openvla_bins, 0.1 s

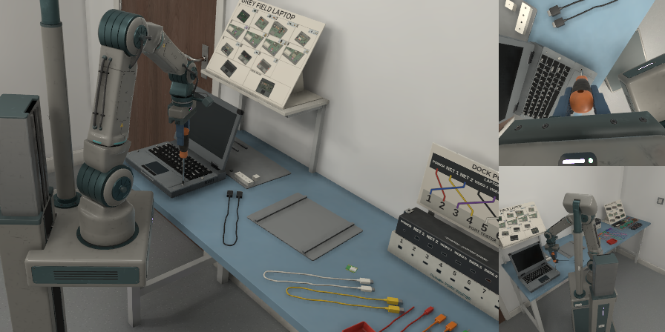R -210 -86 1795, -4 88 47, -29 44 -85, 31. Base. Camera 1013, 8 -87 -48

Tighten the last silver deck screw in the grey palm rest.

128 128 129 125 168 149 50 128 128 128
